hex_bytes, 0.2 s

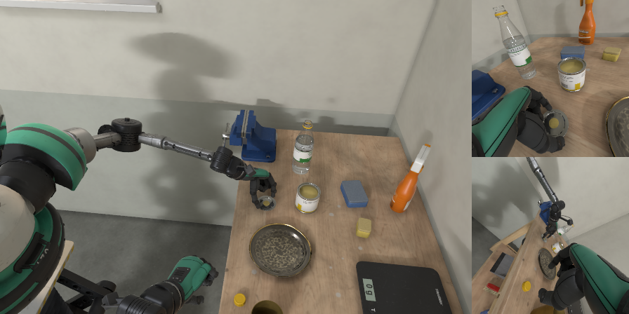R -75 733 383, 38 91 16, 20 -25 95, 26, tips 15 18 124, 15 75 126, 7 44 74, -10 40 66, -21 39 59. L 97 862 748, 27 91 -31, -74 0 -67, 36, tips 15 -10 125, 16 -77 125, 6 -44 73, -10 -40 65, -21 -39 59. Camera 888, 0 67 74, 100 0 0

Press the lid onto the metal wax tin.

800800800800800800B9E8008008008008008008008008008008008008008008007FB80182C8008008008938027DF7F98037F480080D7FF80180080D8087F27FD807
